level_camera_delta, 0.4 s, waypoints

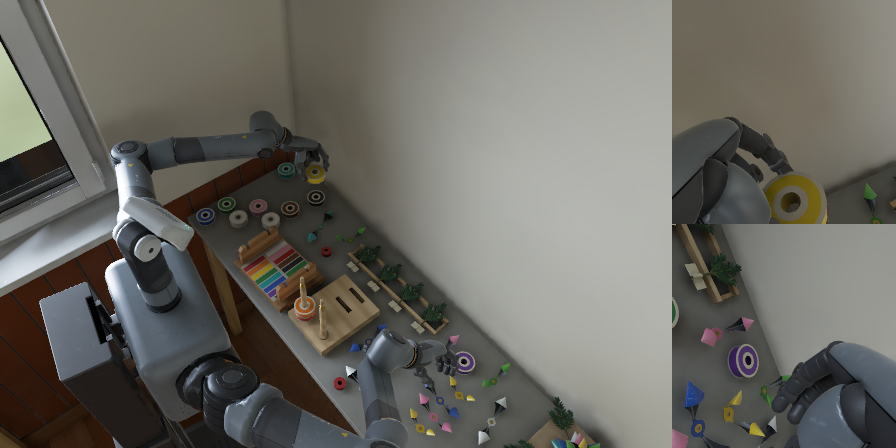R 237 1331 586, 36 86 -35, 67 2 74, 31, tips 17 23 124, 26 70 125, 6 71 125, -15 70 121. L -72 1239 1185, 23 93 -28, -78 0 -63, 35, tips 16 -11 124, 26 -79 125, 6 -45 63, -14 -42 56. Camera 1479, 0 78 62, 100 1 0

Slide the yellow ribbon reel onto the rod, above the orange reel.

R500500500500500500501t500500500i500500500m500500500r500500500 L507475435500534500485t503479498i498520496m500500500r500500500
